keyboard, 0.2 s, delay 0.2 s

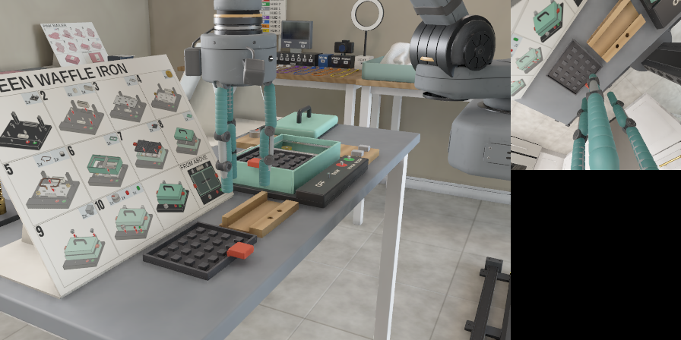R -20 233 697, 1 100 1, 56 -1 83, 51. Base. Camera 355, 0 31 95, 100 0 0

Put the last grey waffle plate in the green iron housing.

> a2 f22 s7
